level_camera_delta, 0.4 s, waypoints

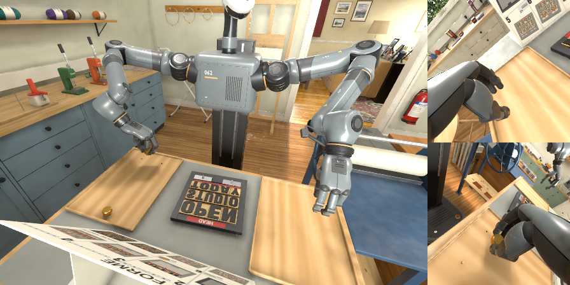R -262 457 633, 0 100 0, 99 0 -13, 19, tips 17 29 123, 25 64 125, 6 64 124, -13 41 58. L 305 425 358, 0 100 0, 31 0 95, 39, tips 16 -18 124, 26 -74 125, 6 -75 125, -13 -40 66. Base. Camera 538, 1 55 84, 100 -2 0

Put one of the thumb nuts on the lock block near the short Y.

R602499463500453500485t502515496i499491498m500494497r500500500 L500500500500500500499t500500500i500500500m500500500r500500500 B500500500
